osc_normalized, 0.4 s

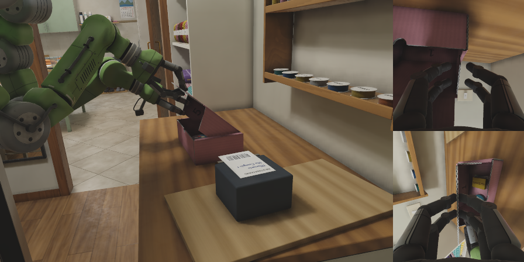R 467 -20 1042, 76 -2 -64, -64 2 -76, 0, tips 19 -8 145, 18 5 145, -18 5 145, -18 -8 146. L 501 104 962, 85 -1 -53, 0 100 -3, 27, tips 19 22 147, 18 -21 147, -18 -21 146, -18 21 147. Base. Camera 257 -815 1193, 28 90 -32, 95 -32 -6

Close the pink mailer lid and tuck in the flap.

[-0.003, 0.001, 0.002, 0.000, 0.000, 0.000, 1.00, 0.000, 0.000, 0.000, 0.000, 0.000, 0.000, 0.000, 0.000, 0.000, 0.000, 0.000, 0.000, -0.027, 0.003, 0.008, 0.000, 0.000, 0.000, 0.57, 0.000, 0.000, 0.000, 0.000, 0.000, 0.000, 0.000, 0.000, 0.000, 0.000, 0.000, 0.000, 0.000, 0.000, 0.000]
